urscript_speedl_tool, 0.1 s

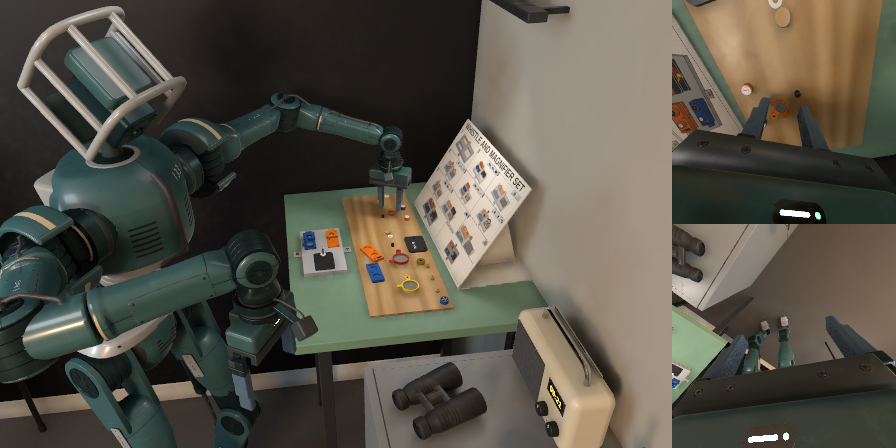R -126 644 609, 0 100 0, -43 0 -90, 110. L 122 860 1448, 0 100 0, -93 0 37, 41. Base. Camera 904, -2 54 84, 100 4 0

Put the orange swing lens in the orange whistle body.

speedl(in_tool([0.000, 0.000, 0.000, 0.00, 0.00, 0.00]), a=5) # right
rq_move(0) # right
speedl(in_tool([-0.002, -0.002, 0.005, 0.00, 0.00, 0.00]), a=5) # left
rq_move(160) # left
set_base([0.000, 0.000, 0.00])
